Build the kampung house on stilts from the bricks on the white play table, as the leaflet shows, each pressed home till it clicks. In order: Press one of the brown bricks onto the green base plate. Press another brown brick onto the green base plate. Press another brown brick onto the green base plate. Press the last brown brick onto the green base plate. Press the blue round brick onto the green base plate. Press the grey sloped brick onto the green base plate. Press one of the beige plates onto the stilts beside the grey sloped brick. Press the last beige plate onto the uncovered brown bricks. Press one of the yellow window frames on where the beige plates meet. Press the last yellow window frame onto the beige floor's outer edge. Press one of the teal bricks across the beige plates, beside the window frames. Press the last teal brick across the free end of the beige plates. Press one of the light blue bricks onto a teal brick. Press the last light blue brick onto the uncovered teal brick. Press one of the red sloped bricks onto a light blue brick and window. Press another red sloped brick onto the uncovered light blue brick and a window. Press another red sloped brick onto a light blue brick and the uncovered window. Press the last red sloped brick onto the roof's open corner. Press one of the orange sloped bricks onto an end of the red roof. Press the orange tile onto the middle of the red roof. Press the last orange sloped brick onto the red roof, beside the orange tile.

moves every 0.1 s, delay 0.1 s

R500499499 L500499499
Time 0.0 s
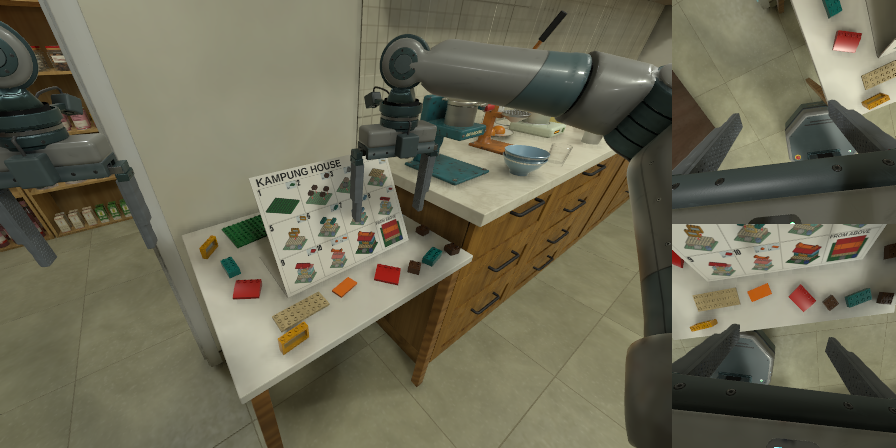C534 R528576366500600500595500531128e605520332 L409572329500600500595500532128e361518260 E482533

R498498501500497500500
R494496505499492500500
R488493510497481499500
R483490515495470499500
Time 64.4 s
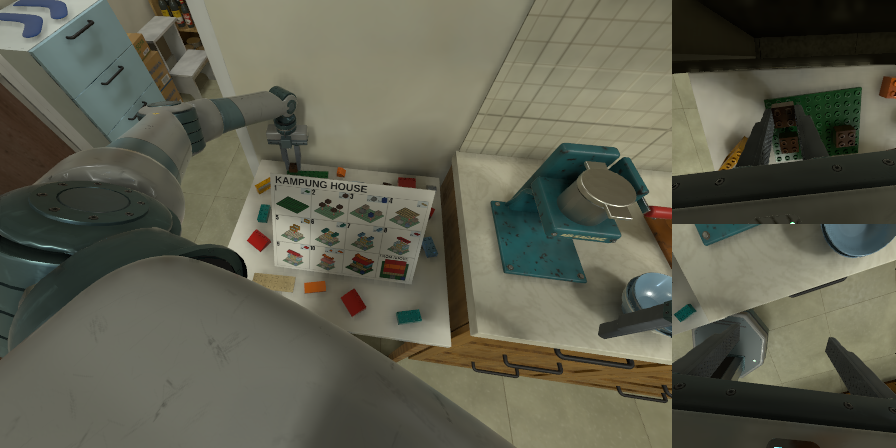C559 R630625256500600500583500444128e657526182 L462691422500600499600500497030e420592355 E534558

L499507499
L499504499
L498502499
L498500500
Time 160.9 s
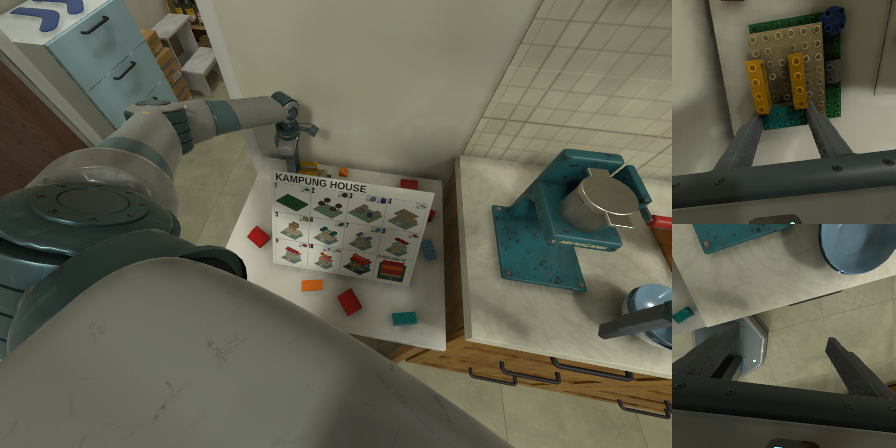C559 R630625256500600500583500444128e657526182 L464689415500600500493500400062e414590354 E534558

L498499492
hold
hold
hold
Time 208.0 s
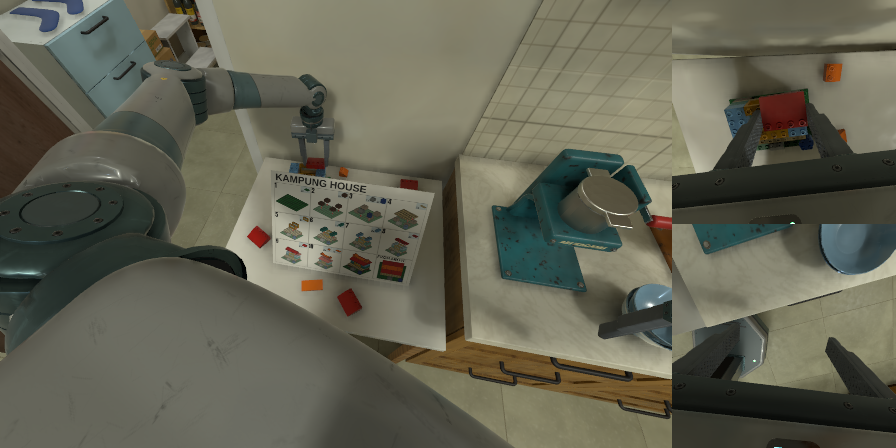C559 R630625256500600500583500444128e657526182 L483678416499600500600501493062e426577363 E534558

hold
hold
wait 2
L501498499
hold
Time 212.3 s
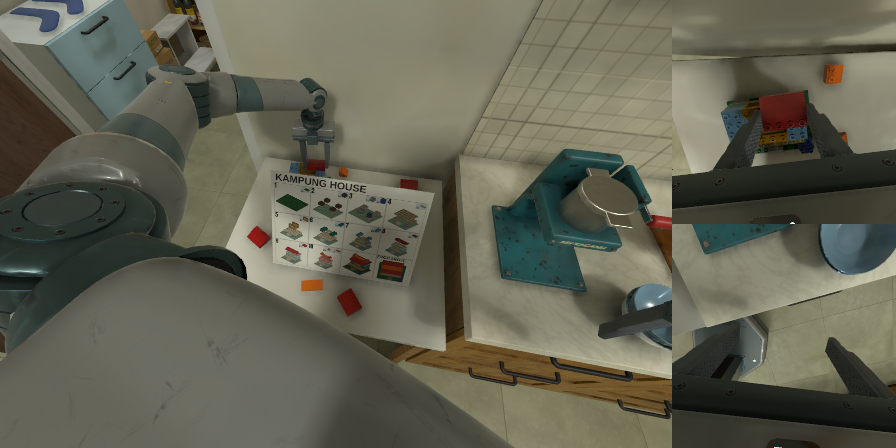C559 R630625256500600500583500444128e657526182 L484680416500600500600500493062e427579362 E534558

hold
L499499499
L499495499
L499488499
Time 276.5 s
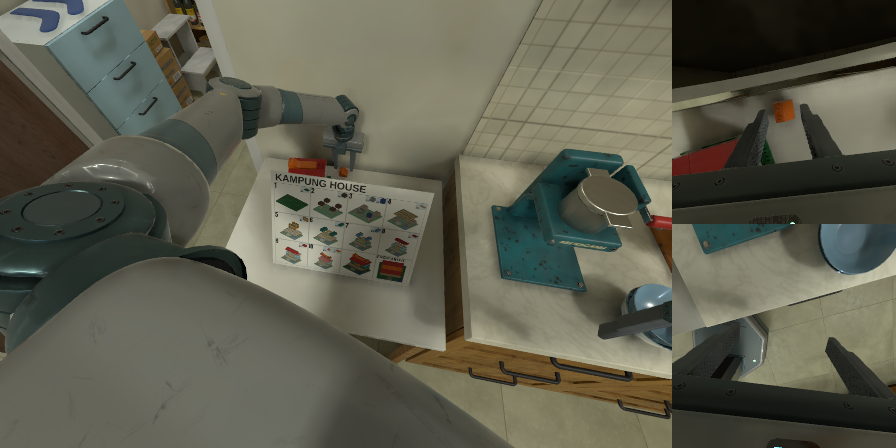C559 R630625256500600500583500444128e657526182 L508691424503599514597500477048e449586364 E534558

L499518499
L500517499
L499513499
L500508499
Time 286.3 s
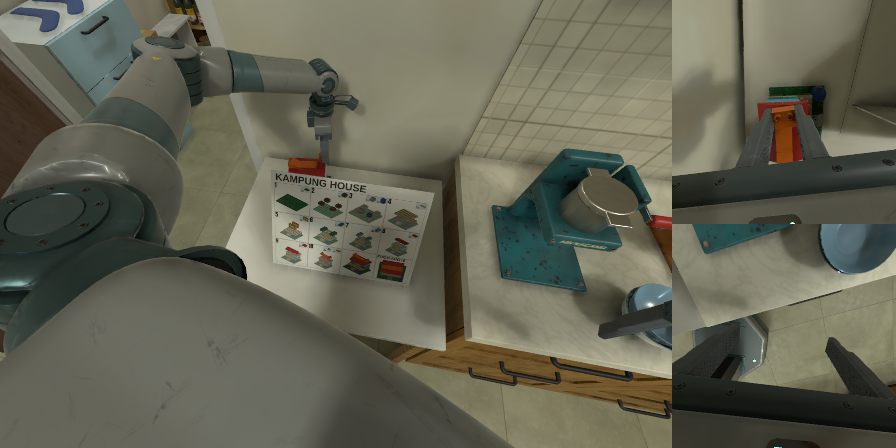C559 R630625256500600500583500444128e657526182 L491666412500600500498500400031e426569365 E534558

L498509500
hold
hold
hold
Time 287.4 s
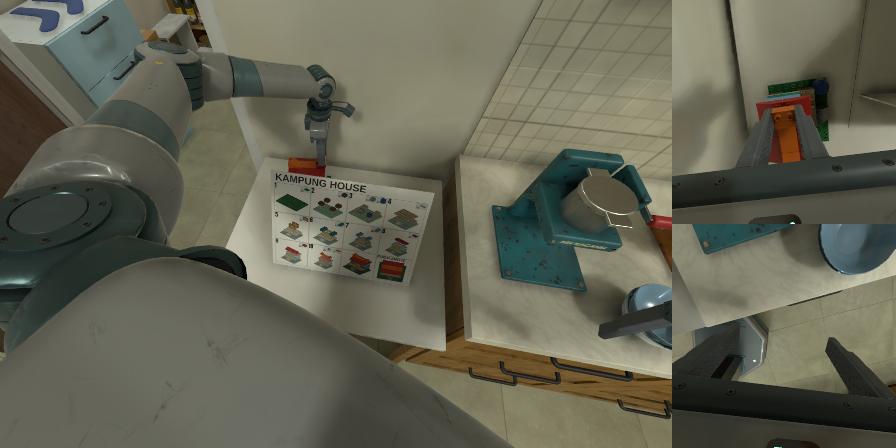C559 R630625256500600500583500444128e657526182 L490669412499600500493500400031e426571364 E534558

L499516500
L500511500
L500505500
L499503499
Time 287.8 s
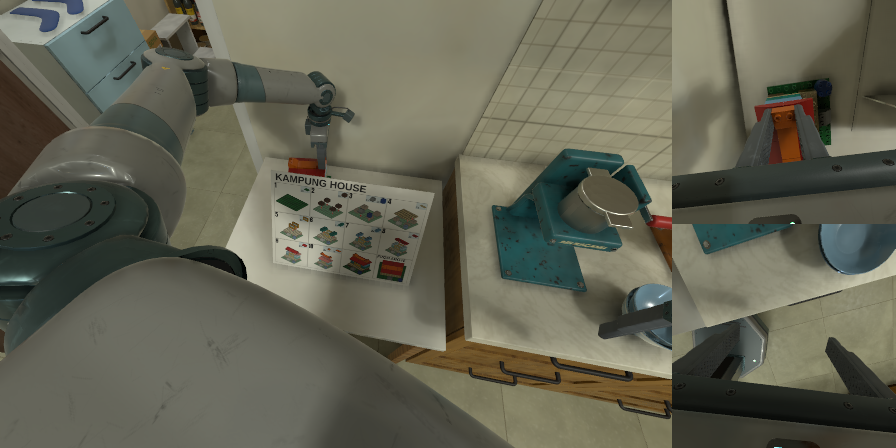C559 R630625256500600500583500444128e657526182 L490674412499600500493500400031e428573364 E534558

L498502499
L498502498
hold
L498501497
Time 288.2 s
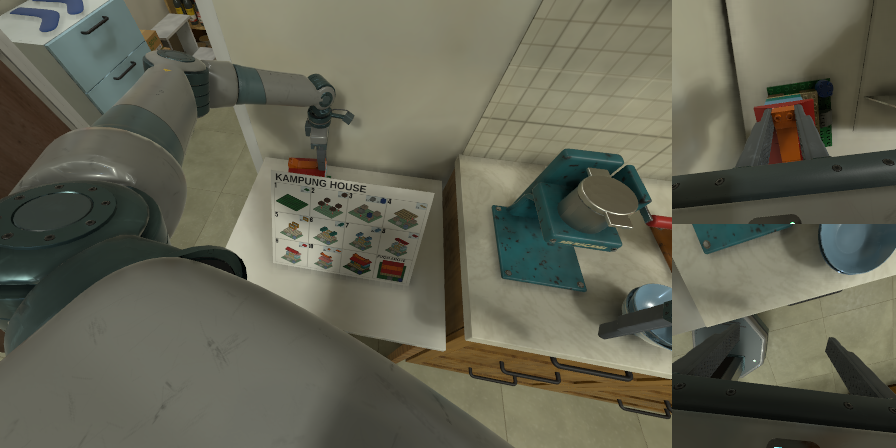C559 R630625256500600500583500444128e657526182 L489675412499600500493500400031e428574364 E534558

L498500498
L498500500
L499500501
L500500502
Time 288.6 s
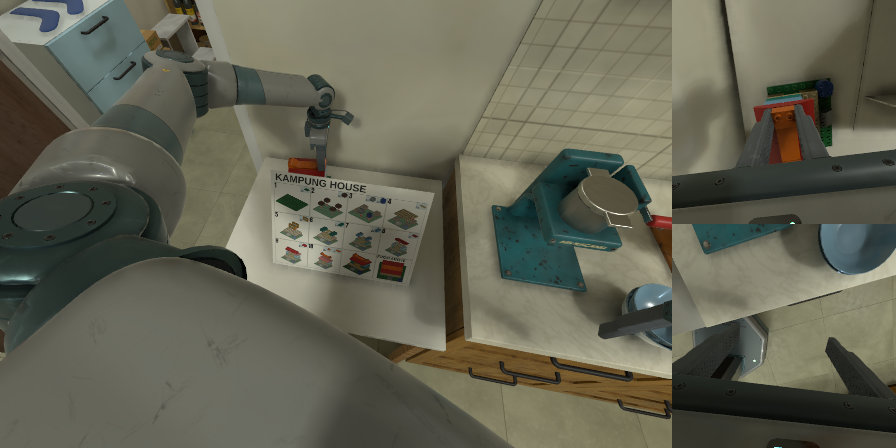C559 R630625256500600500583500444128e657526182 L489675412500600500493500400031e427574364 E534558

L500503501
L500506499
L500509498e506502501
L500511498
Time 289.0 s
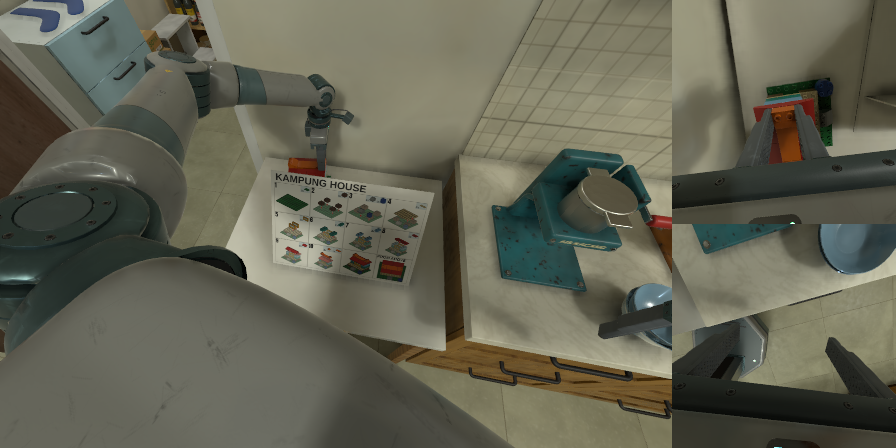C559 R630625257500600500583500444128e657526182 L489676413499600500493500400031e428574364 E534558

hold
hold
L499505498
L499501498
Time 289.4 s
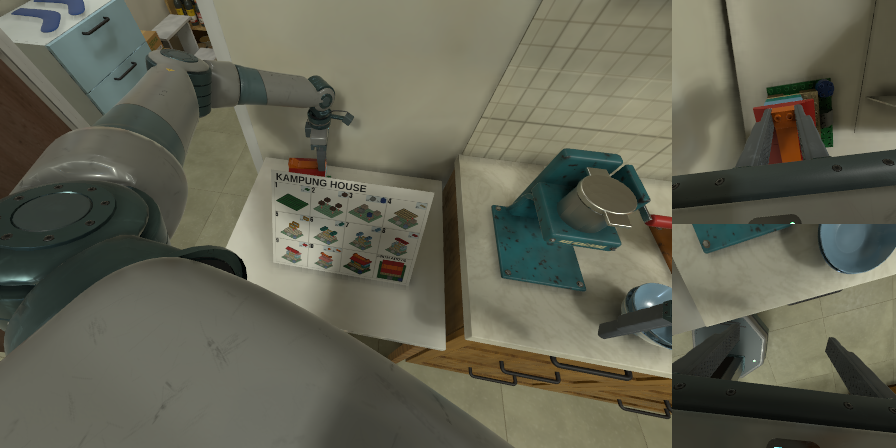C558 R630625257500600500583500444128e657526183 L489676413500600500493500400031e429574365 E534558

L499500498
hold
hold
hold
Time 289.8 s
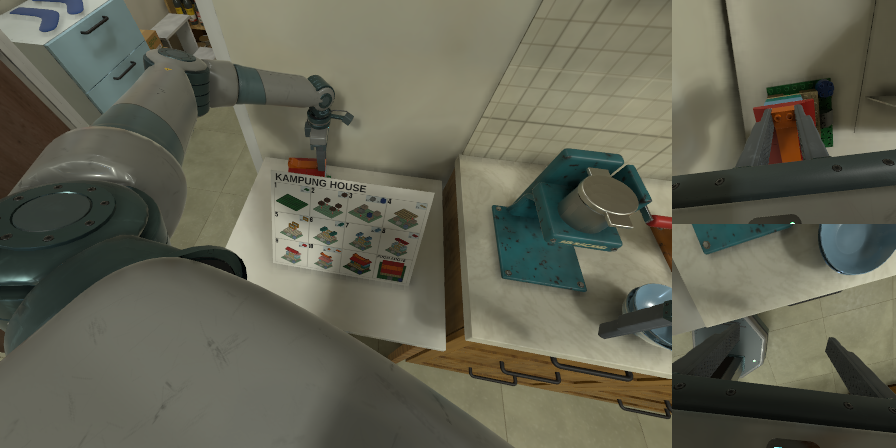C559 R630625257500600500583500444128e657526182 L489676412500600500493500400031e428573364 E534558

hold
L500500499500500500510
L500500499500500500508
hold
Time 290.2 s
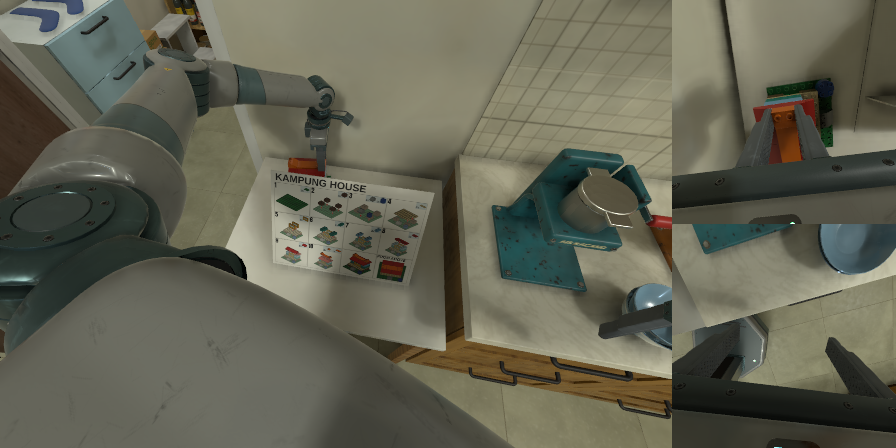C559 R630625256500600500583500444128e657526182 L489676412500600500493500400040e428573364 E534558

hold
L500497499
L500491499
L499482499
L494469499
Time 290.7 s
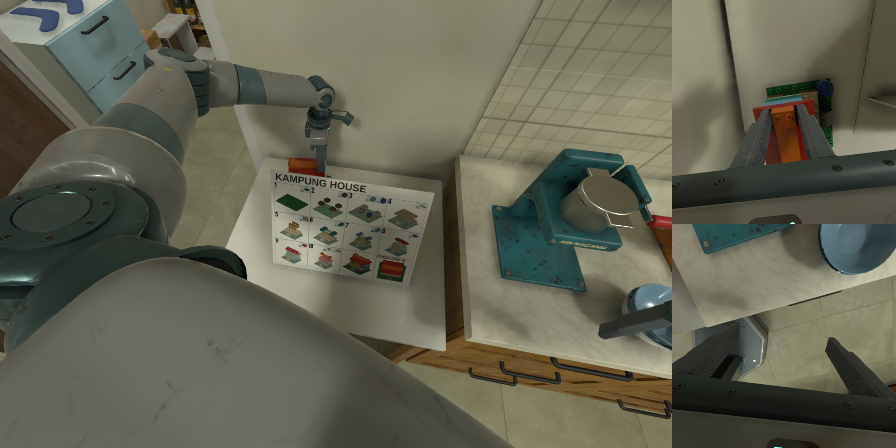C559 R630625256500600500583500444128e657526182 L489676412499600500493500400039e428573364 E534558

L486459499
L470456499
L455457499500500500524
L443462499
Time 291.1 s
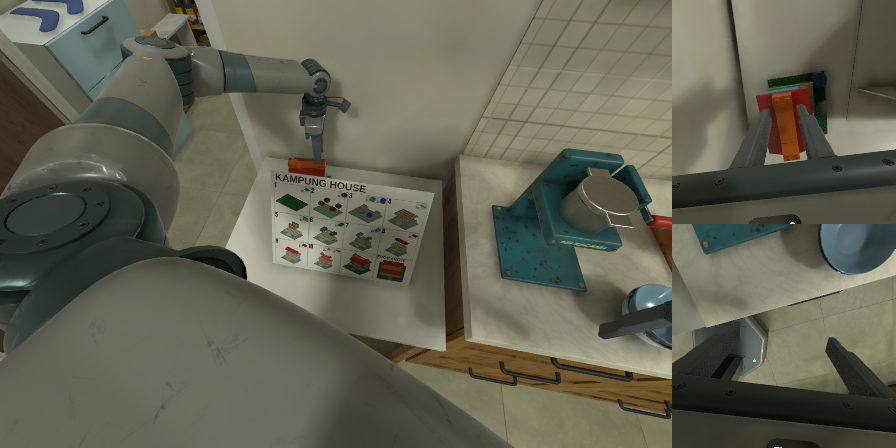C559 R630625256500600500583500444128e657526182 L485664412500600500493500400039e421567363 E534558

L438464499500500499540e452478482
L436468499499500500523
L437469499499500500527
L445473498
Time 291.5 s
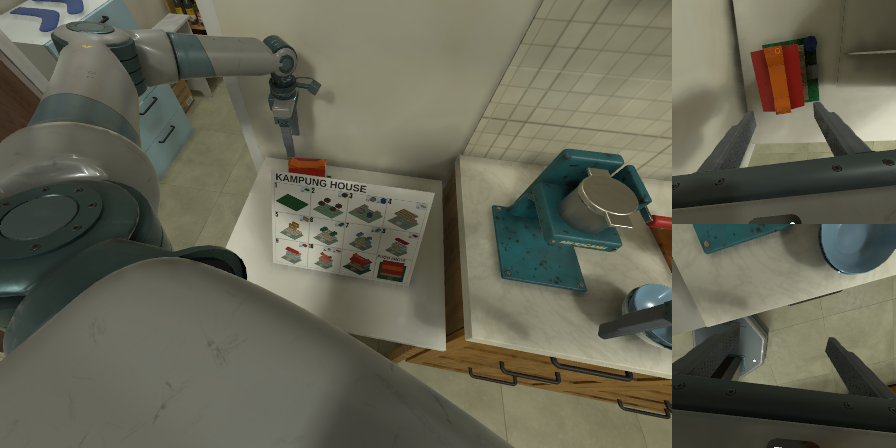C559 R630625257500600500583500444128e658526182 L462650412500600500493500400100e400558355 E534558

L454476499
L467483498
L478489499
L488494499
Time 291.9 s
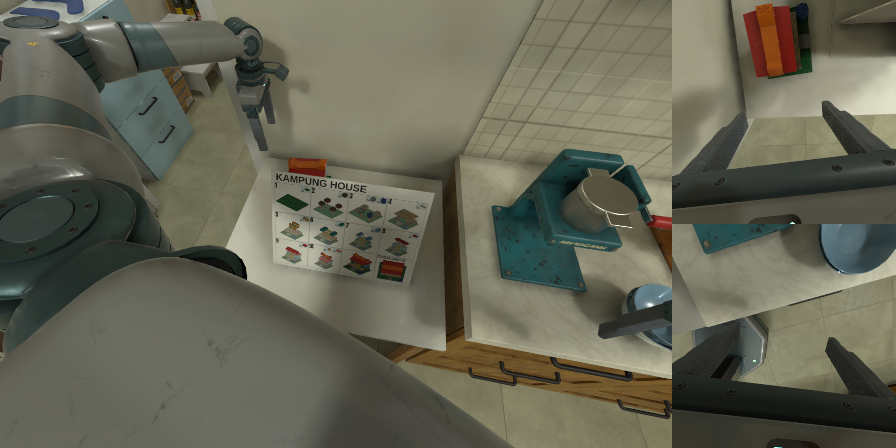C559 R630625257500600500583500444128e658526182 L448643412500600500493500400110e392556350 E534558

hold
L499498499
hold
hold
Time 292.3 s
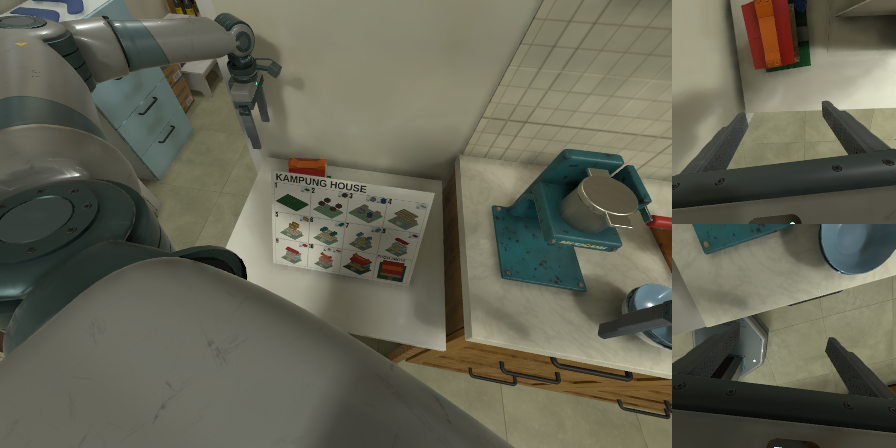C559 R630625257500600500583500444128e658526182 L445642412500600500493500400110e390555349 E534558

hold
hold
L500498498
hold
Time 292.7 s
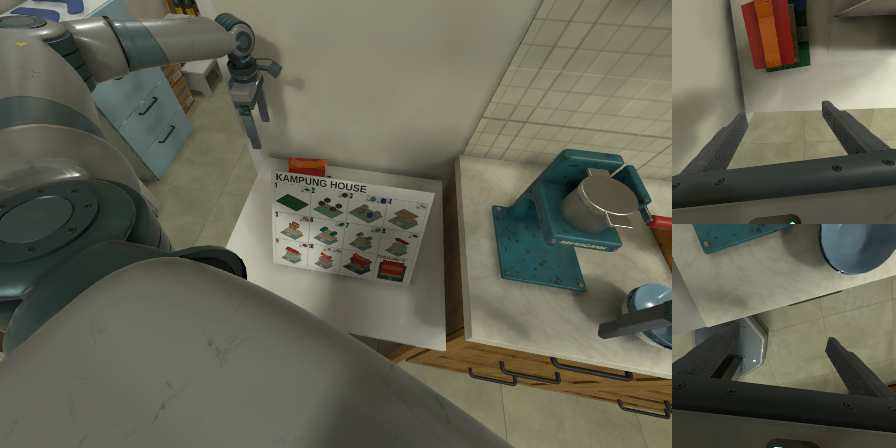C559 R630625257500600500583500444128e658526182 L445642412500600500493500400110e390555349 E534558

hold
L500499499
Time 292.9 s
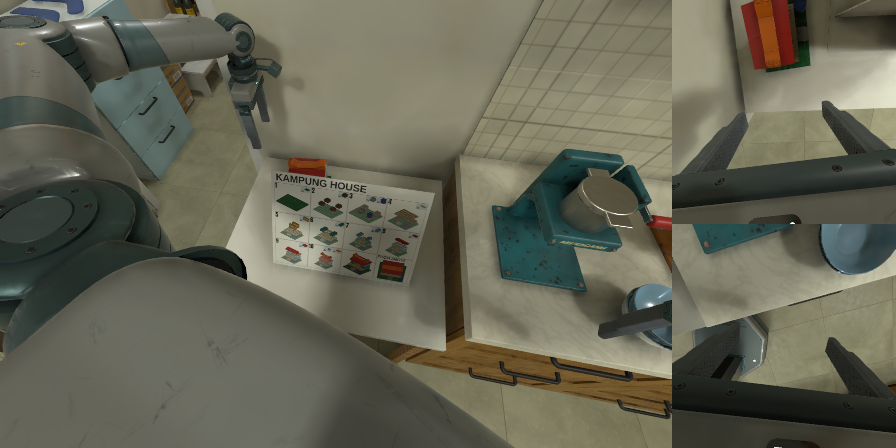C559 R630625257500600500583500444128e658526182 L445642412500600500493500400110e390555349 E534558

hold
hold
hold
hold
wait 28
done
